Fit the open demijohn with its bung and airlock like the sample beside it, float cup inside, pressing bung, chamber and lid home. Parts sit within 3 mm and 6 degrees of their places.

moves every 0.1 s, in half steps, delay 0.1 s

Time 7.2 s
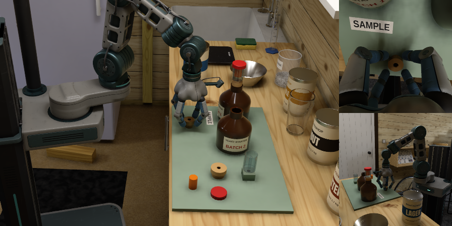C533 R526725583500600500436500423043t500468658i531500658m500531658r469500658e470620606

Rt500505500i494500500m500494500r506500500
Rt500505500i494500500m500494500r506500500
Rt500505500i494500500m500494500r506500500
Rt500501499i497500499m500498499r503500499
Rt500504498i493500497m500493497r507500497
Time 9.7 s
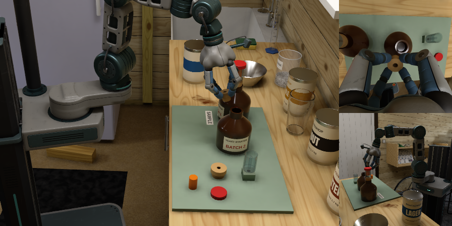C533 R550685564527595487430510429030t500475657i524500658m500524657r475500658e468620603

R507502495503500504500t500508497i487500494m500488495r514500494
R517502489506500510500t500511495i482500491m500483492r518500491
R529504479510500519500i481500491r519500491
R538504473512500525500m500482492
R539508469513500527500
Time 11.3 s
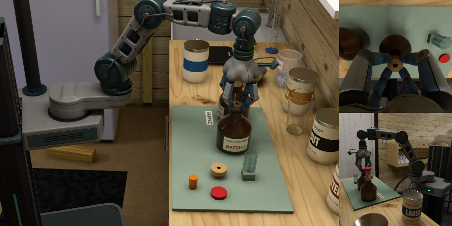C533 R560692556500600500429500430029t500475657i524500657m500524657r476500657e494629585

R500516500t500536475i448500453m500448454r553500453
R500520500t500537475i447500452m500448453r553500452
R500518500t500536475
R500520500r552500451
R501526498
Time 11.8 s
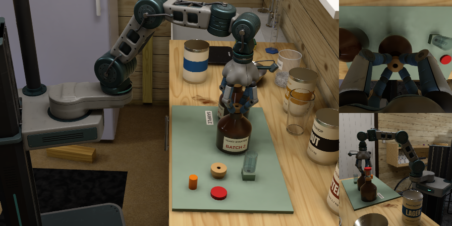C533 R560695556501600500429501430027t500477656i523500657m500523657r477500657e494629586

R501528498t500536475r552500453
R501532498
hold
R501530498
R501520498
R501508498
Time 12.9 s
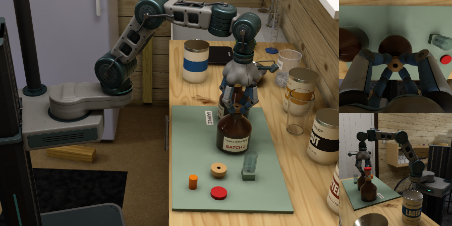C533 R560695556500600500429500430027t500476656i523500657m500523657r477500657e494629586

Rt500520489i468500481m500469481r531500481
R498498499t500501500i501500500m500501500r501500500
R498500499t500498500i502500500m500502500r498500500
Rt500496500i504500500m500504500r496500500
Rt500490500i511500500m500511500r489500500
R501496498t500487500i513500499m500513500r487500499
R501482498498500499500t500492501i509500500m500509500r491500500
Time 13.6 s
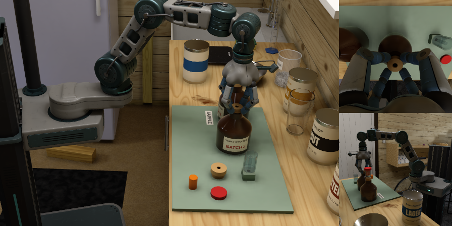C533 R560695556500600500429500430043t500468656i531500657m500530657r469500657e494629585

R497468496497500494500
R492466482492500485500
R488472464487500477500t500501500
R487486452483500473500
R492496448481500472500
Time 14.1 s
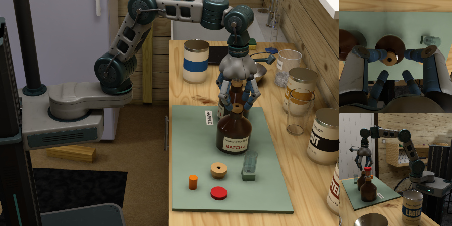C533 R559688550513599493429504430055t500463657i538500657m500537657r463500657e485625589

R494504447479500471500
R500512445478500472500
R505522439480500478500
R513530430483500486500
R519538422494500499500
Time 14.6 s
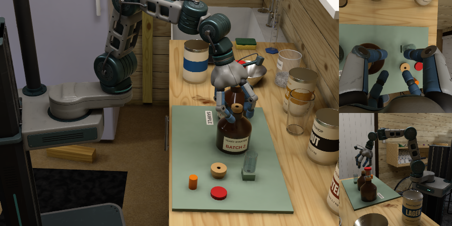C533 R560691535536590476431508428055t500463657i538500657m500537657r463500657e478622590

R521542423507502513500
R521540441509502516500
R516534466508500511500
R508516489
R501504498
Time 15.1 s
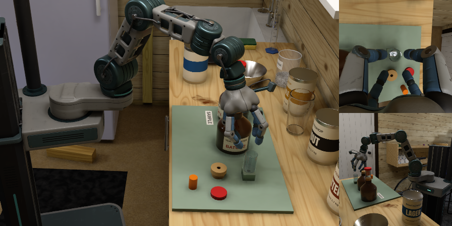C533 R564700520527594480430505429055t500463657i538500657m500537657r463500657e489628576

hold
hold
R504504497503500506500
R507510495509500514500
R513518489515500519500
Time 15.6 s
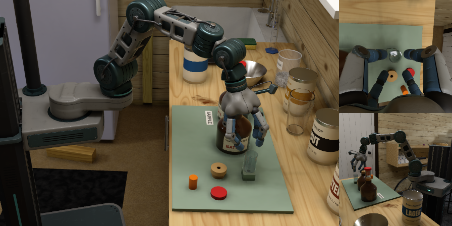C533 R564701519525595481430504429055t500463657i538500657m500537657r463500657e492630573

R517522486519500524500
R516526488520500527500
R514532491520500527500
R506544497515500519500
R502556496509500509500
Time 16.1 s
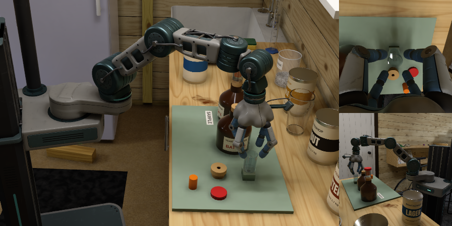C533 R568708517502600498429500429055t500463657i538500657m500537657r463500657e506646558

R501554503
R501546503
R502536501
R501526498
R498514499
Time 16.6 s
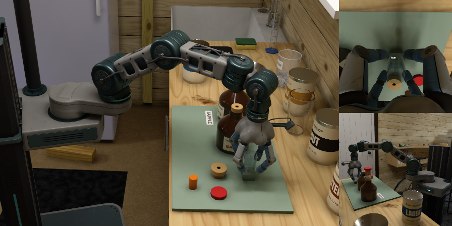C533 R568721517500600500429500429055t500463657i538500657m500537657r463500657e508649557

hold
R500498500
R501498498
hold
Rt500504500i496500500m500496500r505500500
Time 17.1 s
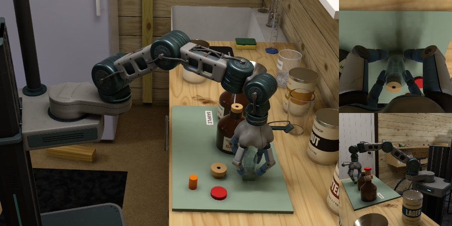C533 R568722517500600500429500429055t500463657i538500657m500537657r463500657e508649557

hold
Rt500504500i495500500
Rt500504500i496500500m500496500r505500500
Rt500504500i496500500m500496500r504500500
Rt500504500i496500500m500496500r504500500
Rt500504500i496500500m500496500r505500500
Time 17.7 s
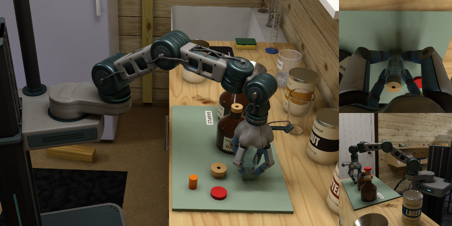C533 R568722517500600500429500429040t500470657i531500657m500530657r470500657e508649557

Rt500504500i496500500m500496500
Rt500504500i496500500m500496500r505500500
Rt500501500i499500500m500499500r501500500
Rt500503499i494500498m500495498r506500498
Rt500506497i490500496m500490496r511500495
R500498500t500507497i489500496
R500478500i490500496
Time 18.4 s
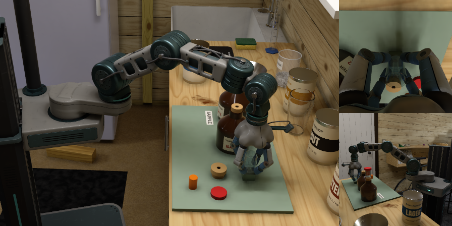C533 R568722517500600500429500429034t500474657i528500657m500527657r474500657e508649557

R500456500498500499500
R495436504492500489500m500490496
R490424510485500478500
R485422519479500471500
R482428525476500469500
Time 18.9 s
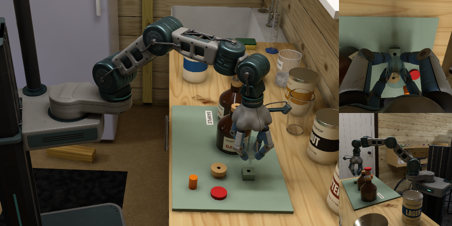C533 R566705519515598490429503429034t500474657i527500657m500527657r474500657e498636567

R479434527476500469500
R473434533477500472500
R464432542481502476500
R456430551488502484500
R450436559503500504500
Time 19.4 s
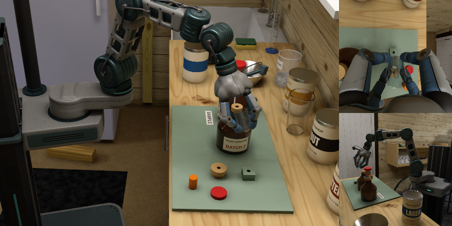C533 R559687529538588472430507429034t500474657i527500657m500527657r474500657e477622590

R449448561515500519500
R466470554518500521500
R482486547514500517500
R494496528509500509500
R499500511
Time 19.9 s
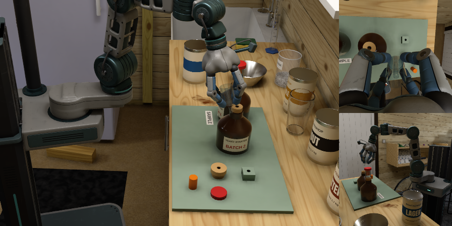C533 R550679542526595482430506429034t500474657i527500657m500527657r474500657e473621594

hold
hold
R509500509504500505500t500507497i487500495m500488495r512500495
R516502520508500511500t500512495i480500491m500481491r519500491
R528504536514500517500t500513494i478500489m500479490r521500490
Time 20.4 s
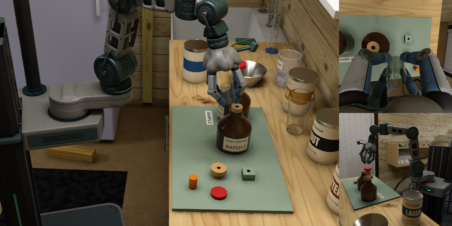C533 R552679544522596485429506430033t500474657i527500657m500527657r474500657e476621592

R536504547518500521500m500479490
R538506548518500526500r521500490
R537510545516500525500
R526518532510498519500e549524472
R510522515506500510500e522510480
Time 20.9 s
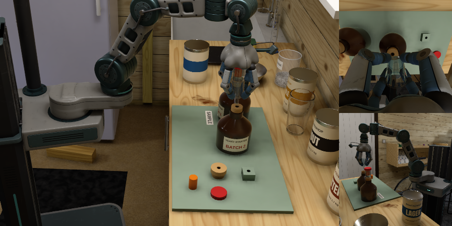C533 R560682556502600499429501430033t500475656i527500657m500527657r474500657e493628585

R502520501503500504500e511504497
R500516500e507504508
R502510501e504504509
R500504500e502502505
Re499498502
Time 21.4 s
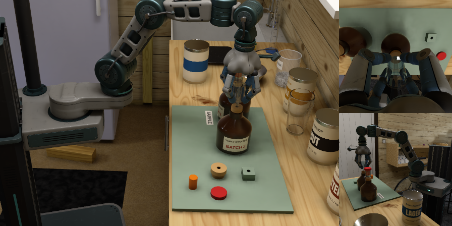C533 R560686556500600500429500430033t500475656i527500657m500527657r474500657e495629585

R500500500
R498500499500500500500
hold
R500500500t500516492i473501485m500473485r527501485
R501506498t500528484i457501470m500457470r543501470
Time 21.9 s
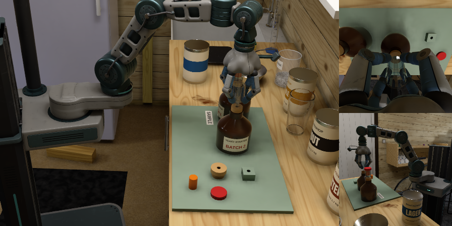C533 R560686556500600500429500430033t500475656i526500657m500527657r475500657e495629585

R500514500t500536475i448500455m500448455r552500455
R500518500
R500518500t500535476m500448455
R500518500i448500455
R500518500r551501455
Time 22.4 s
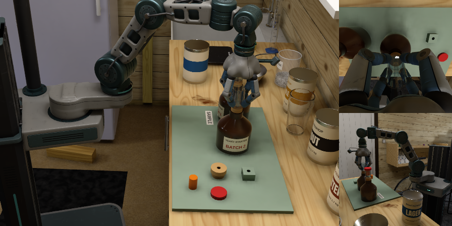C533 R560689557500600500429500430031t500476655i526500656m500526656r476500656e495630586

R500520500
R500526500
R500530500
R501532498
hold
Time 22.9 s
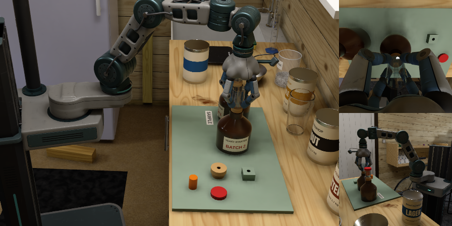C533 R560690557502600499429501430031t500476655i526500656m500526656r476500656e494629586

R501530498
R501518498
R501508498
R501500498
R498494499
hold
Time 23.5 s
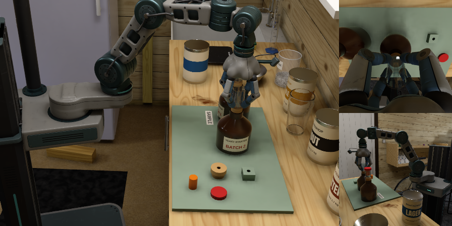C533 R560690557500600500429500430031t500476655i526500656m500526656r476500656e495630586

hold
R498496499t500528483i457500469m500458470r542500469
R500498500t500510495i483500492m500484492r516500492
Rt500499500i501500500m500501500r499500500
R498500499t500497500i503500500m500503500r497500500
